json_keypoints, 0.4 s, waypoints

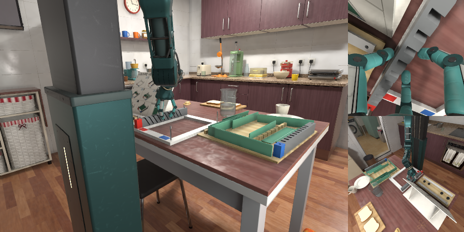R 384 357 50, 0 8 -100, 5 -100 -8, 47, tips 0 -32 153, 27 16 152, -27 16 152. Base. Camera -252 -448 322, 64 73 -26, 75 -66 -2
{"arm": {"points": [383.8, 347.5, 169.5, 382.5, 390.3, 52.5, 386.0, 323.8, 47.2], "thumb": [0.0, -32.4, 152.6], "index": [27.4, 15.8, 152.3], "middle": [-26.9, 15.5, 151.7]}, "base": [0.0, 0.0, 0.000]}

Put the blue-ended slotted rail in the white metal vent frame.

{"arm": {"points": [384.0, 347.2, 181.0, 382.7, 390.0, 64.0, 386.1, 323.3, 58.7], "thumb": [0.0, -31.7, 152.9], "index": [27.5, 15.8, 152.6], "middle": [-27.3, 16.4, 151.9]}}
